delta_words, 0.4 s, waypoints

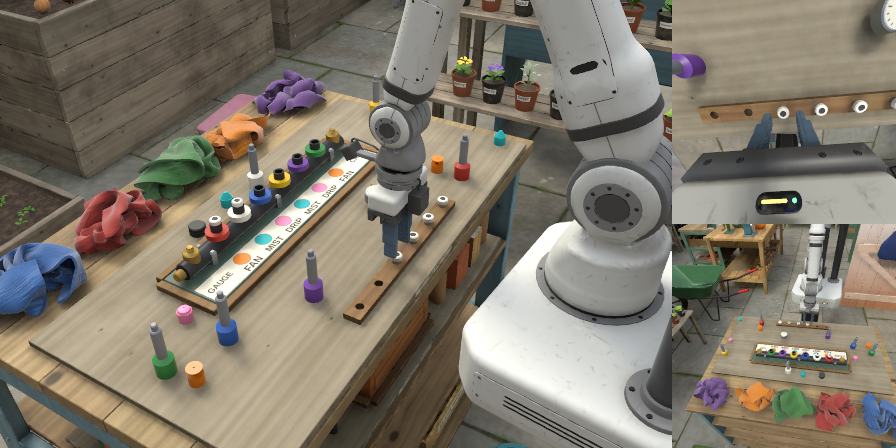R 73 688 851, 0 100 0, 53 0 85, 34. Base. Camera 752, -2 61 80, 100 4 0

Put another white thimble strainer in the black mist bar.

R left 2 down 20 B500500500
